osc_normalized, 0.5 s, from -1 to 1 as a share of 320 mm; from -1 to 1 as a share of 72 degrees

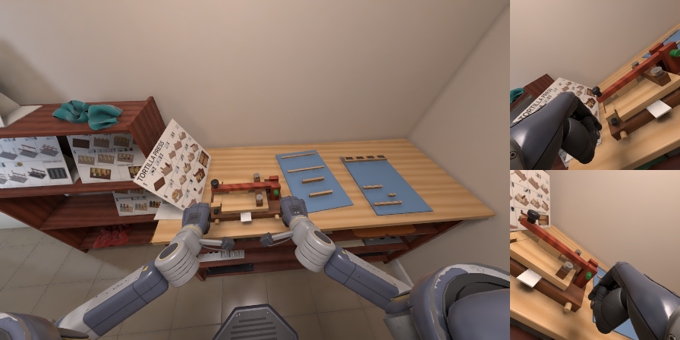R 421 -135 159, 37 0 -93, 93 0 37, 0, tips 21 44 80, 17 48 124, 6 44 75, -10 40 66, -22 38 59. L 420 129 159, 37 0 -93, -93 0 -37, 0, tips 21 -44 80, 17 -47 124, 6 -44 74, -10 -40 66, -22 -39 59. Base. Camera 113 -7 702, 70 -6 -72, -9 -100 0

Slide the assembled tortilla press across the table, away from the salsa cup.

[0.013, -0.004, -0.121, -0.001, -0.006, 0.000, 1.00, 0.000, 0.000, 0.000, 0.000, 0.000, 0.000, 0.000, 0.000, 0.000, 0.000, 0.000, 0.000, 0.000, 0.000, 0.000, 0.014, -0.004, -0.120, -0.001, -0.003, 0.000, 1.00, 0.000, 0.000, 0.000, 0.000, 0.000, 0.000, 0.000, 0.000, 0.000, 0.000, 0.000, 0.000, 0.000, 0.000, 0.000, 0.000, 0.000, 0.000]
